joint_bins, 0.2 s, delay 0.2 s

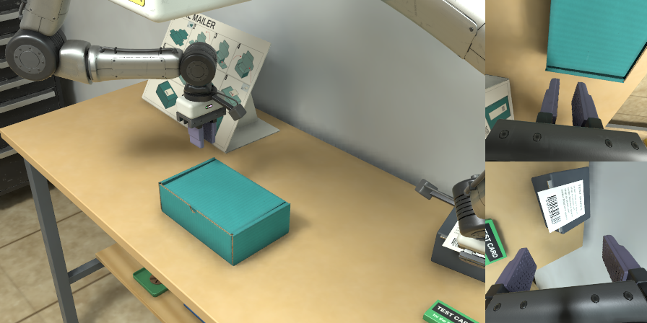R joints 13 73 -75 99 -50 -19 29, 339 -440 162, 66 20 -72, 69 21 69, 94. L joints -22 21 -35 120 3 -90 -47, 177 142 147, 0 0 -100, -100 -4 0, 21. Torso joints 691. Base. Camera -448 -766 773, 53 66 -53, 77 -63 0

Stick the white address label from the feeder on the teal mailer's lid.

119 111 129 103 66 95 180 146 128 128 128 128 128 128 128 57 128 128 128 128
